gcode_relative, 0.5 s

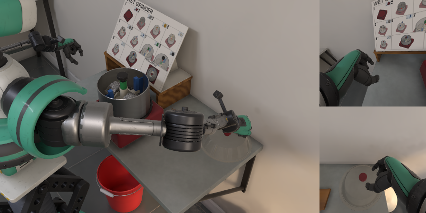R 616 -427 120, 26 36 -90, 81 -59 0, 30, tips 15 16 125, 16 77 125, 7 44 74, -10 40 66, -21 39 59. L 527 320 196, 31 -29 -91, -92 -33 -20, 24, tips 15 -20 124, 15 -74 125, 6 -43 74, -10 -41 66, -21 -39 60. Base. Camera -284 -747 1050, 60 45 -67, 60 -80 0

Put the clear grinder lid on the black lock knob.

T1 G91 G1 X3.1 Y5.8 Z-6.0 A0.0 B0.0 C0.5 S30.1
T2 G91 G1 X0.0 Y0.0 Z0.0 A0.0 B0.0 C0.0 S24.2
